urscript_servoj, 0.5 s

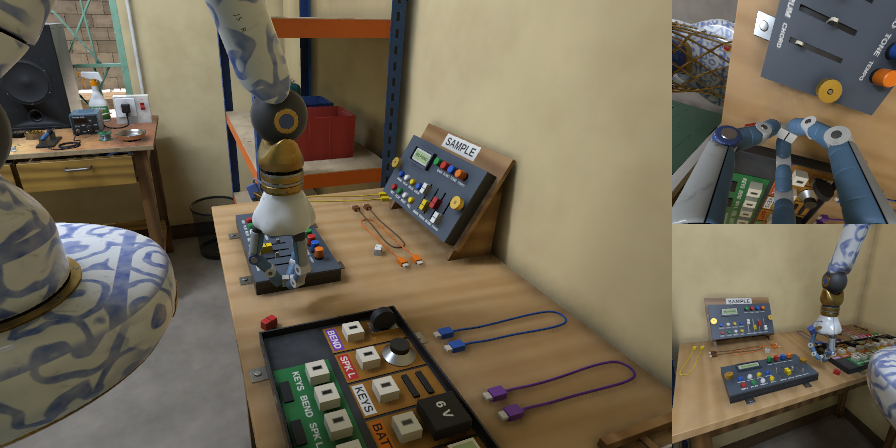R joints -25 31 -9 131 16 19 13, 388 103 57, 1 1 -100, 98 -19 1, 11, tips 0 -14 146, 13 7 146, -12 6 146. Torso joints 573. Base. Camera 269 -465 426, 30 85 -43, 95 -32 1
servoj([-0.4427, 0.5452, -0.1592, 2.2792, 0.2779, 0.3233, 0.2352])
rq_move(234)
set_thumb([0.000, -0.014, 0.146])
set_index([0.013, 0.007, 0.146])
set_middle([-0.012, 0.006, 0.146])
set_torso([0.573])
set_base([0.000, 0.000, 0.0000])

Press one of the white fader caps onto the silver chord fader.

servoj([-0.6803, 0.5687, -0.1494, 2.1986, 0.2216, 0.3805, 0.3471])
rq_move(255)
set_thumb([0.000, -0.007, 0.142])
set_index([0.002, 0.001, 0.141])
set_middle([-0.002, 0.001, 0.140])
set_base([0.000, 0.000, -0.0002])
